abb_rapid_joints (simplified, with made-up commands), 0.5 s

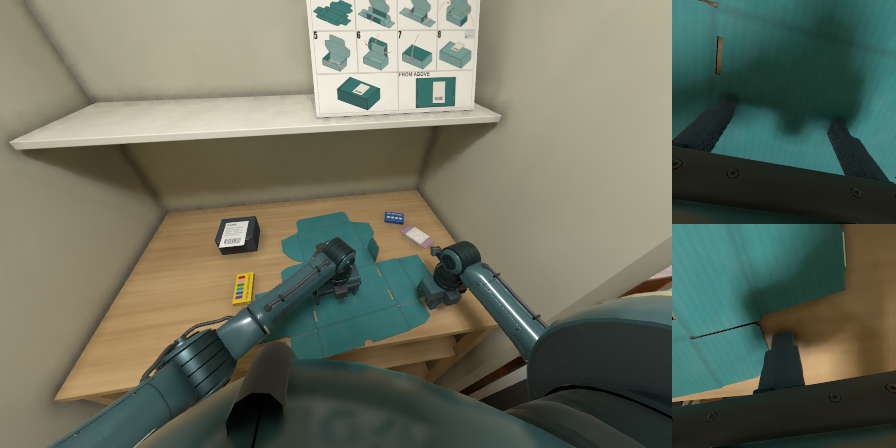R joints -5 34 -1 107 34 -99 9, 342 -355 12, -1 0 -100, 2 -100 0, 0. L joints 40 -11 -63 63 26 -90 62, 431 -97 16, 10 1 -100, 5 -100 0, 99. Torso joints 474. Base. Head -14 43. Camera 106 -18 608, 71 -17 -68, -24 -97 0
T_ROB_R: MoveAbsJ [-4.6,33.6,-1.4,106.7,34.1,-99.0,9.5], v10, fine, tool0;
T_ROB_R: g_MoveTo 0.0;
T_ROB_L: MoveAbsJ [40.5,-10.6,-62.6,63.3,26.0,-90.1,62.1], v10, fine, tool0;
T_ROB_L: g_MoveTo 99.5;
Set_torso [474.1];
Set_base [0.0,0.0,0.0];
Set_head [-13.7,43.0];

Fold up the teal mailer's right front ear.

T_ROB_R: MoveAbsJ [-4.4,33.2,-2.4,109.0,34.0,-101.1,10.5], v30, fine, tool0;
T_ROB_L: MoveAbsJ [40.0,-10.9,-63.1,61.1,25.7,-88.2,61.9], v20, fine, tool0;
T_ROB_L: g_MoveTo 100.0;
Set_torso [472.8];
